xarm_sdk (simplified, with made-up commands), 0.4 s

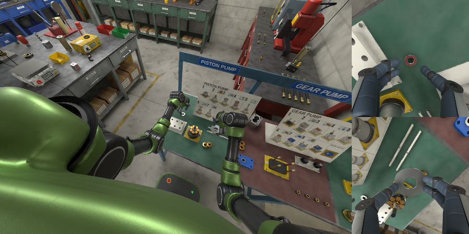R 532 -84 989, 0 -1 -100, -78 -63 0, 50, tips 0 -33 145, 12 34 147, -12 34 147. L 653 198 881, 0 0 -100, 86 -52 0, 41, tips 0 30 145, 12 -29 147, -12 -29 147. Base. Camera 98 28 1700, 49 21 -85, 39 -92 0
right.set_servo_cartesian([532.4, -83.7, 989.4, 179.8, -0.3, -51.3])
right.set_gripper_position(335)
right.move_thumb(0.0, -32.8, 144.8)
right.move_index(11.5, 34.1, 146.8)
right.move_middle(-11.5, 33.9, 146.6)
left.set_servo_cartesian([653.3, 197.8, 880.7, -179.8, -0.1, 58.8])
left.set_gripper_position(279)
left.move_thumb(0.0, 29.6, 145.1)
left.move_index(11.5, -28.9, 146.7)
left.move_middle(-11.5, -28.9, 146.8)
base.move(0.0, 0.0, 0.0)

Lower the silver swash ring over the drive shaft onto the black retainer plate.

right.set_servo_cartesian([512.9, 34.1, 1000.4, 179.9, -0.2, -42.7])
right.set_gripper_position(235)
right.move_thumb(0.0, -17.7, 140.8)
right.move_index(11.5, 21.2, 143.9)
right.move_middle(-11.5, 21.0, 143.7)
left.set_gripper_position(282)
left.move_thumb(0.0, 29.6, 145.0)
left.move_index(11.5, -29.5, 146.5)
left.move_middle(-11.5, -29.1, 146.8)
